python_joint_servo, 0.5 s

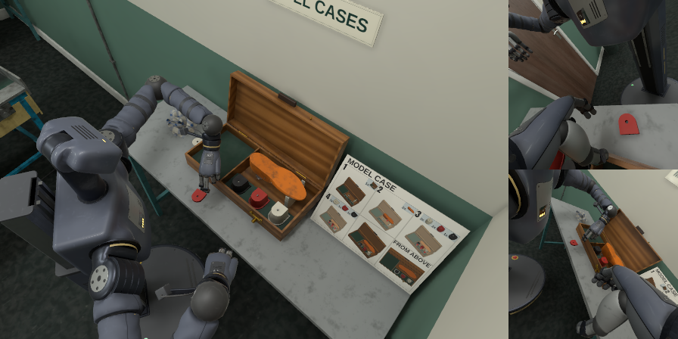R joints 121 91 -85 129 130 -84 -24, 310 -280 271, 0 0 -100, 34 94 0, 76, tips 15 1 125, 21 92 126, 4 93 126, -12 93 122, -27 92 108. L joints 86 59 -85 122 119 -70 -57, 361 141 110, 0 0 -100, 42 91 0, 66, tips 15 -6 125, 24 -87 125, 6 -87 125, -10 -40 66, -21 -39 60. Torso joints 606. Base. Camera 321 -561 1122, 18 56 -81, 95 -30 0
right.servo_j([2.115, 1.596, -1.487, 2.247, 2.267, -1.469, -0.413])
right.gripper.move(0.076)
right.move_thumb(0.015, 0.001, 0.125)
right.move_index(0.021, 0.092, 0.126)
right.move_middle(0.004, 0.093, 0.126)
right.move_ring(-0.012, 0.093, 0.122)
right.move_little(-0.027, 0.092, 0.108)
left.servo_j([1.498, 1.021, -1.490, 2.122, 2.074, -1.220, -0.992])
left.gripper.move(0.066)
left.move_thumb(0.015, -0.006, 0.125)
left.move_index(0.024, -0.087, 0.125)
left.move_middle(0.006, -0.087, 0.125)
left.move_ring(-0.010, -0.040, 0.066)
left.move_little(-0.021, -0.039, 0.060)
torso.move(0.606)
base.move(0.000, 0.000, 0.000)

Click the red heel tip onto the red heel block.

right.servo_j([2.116, 1.595, -1.486, 2.246, 2.268, -1.469, -0.411])
right.move_middle(0.004, 0.092, 0.126)
right.move_little(-0.027, 0.094, 0.108)
left.servo_j([1.471, 0.995, -1.521, 2.175, 2.113, -1.335, -1.242])
left.move_thumb(0.015, -0.007, 0.125)
